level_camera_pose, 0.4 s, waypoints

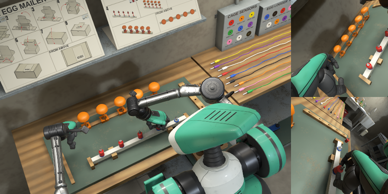R -46 1239 1014, 0 100 -1, 97 1 24, 8, tips 18 31 107, 18 62 108, 7 45 63, -10 43 56, -22 42 51. L -391 1125 875, -1 100 0, 3 0 -100, 17, tips 17 -25 106, 17 -70 108, 6 -44 74, -10 -40 66, -21 -39 59. Base. Camera 1306, -6 71 70, 100 9 0
R489810503500600499597501524008t500500500i500500500m500500500r500500500l500500500 L402781469499600500503500400017t500500500i500500500m500500500r500500500l500500500 B500500500

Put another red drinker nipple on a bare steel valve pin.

R488810503499600499597501523006t500499500i500501500r500499500l501500500 Lr500500499
